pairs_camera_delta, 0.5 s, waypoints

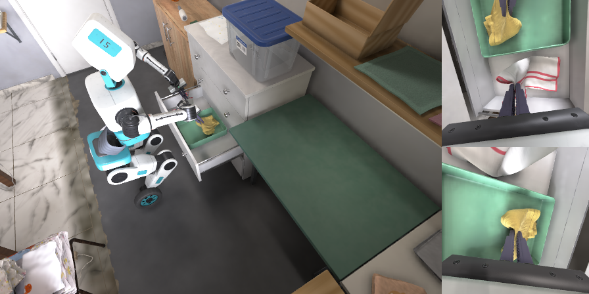R -147 -189 1834, 42 35 84, 77 -62 -13, 7. L -272 -384 1889, 31 42 85, -82 57 2, 4. Base. Camera 1452, -4 -58 -81

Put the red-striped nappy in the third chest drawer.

R: position x=-9 y=+9 z=+4 rotation rx=-1.3 ry=-1.8 rz=+1.3 grip=-2 | L: position x=+15 y=+4 z=+19 rotation rx=+0.7 ry=+1.5 rz=-0.5 grip=-4 | base forward=+0 left=+0 turn_left=+0.0
